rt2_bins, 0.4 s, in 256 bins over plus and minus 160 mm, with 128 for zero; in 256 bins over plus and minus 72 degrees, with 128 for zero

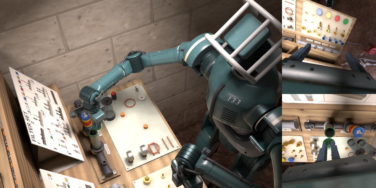R 530 -302 238, -1 0 -100, 18 -98 0, 13. L 406 199 413, 0 0 -100, 0 100 0, 110. Base. Camera 721 586 1530, -27 -57 -78, -88 48 -5

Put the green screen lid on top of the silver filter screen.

0 144 125 121 128 128 135 228 128 128 128 128 128 128 0 128 128 128
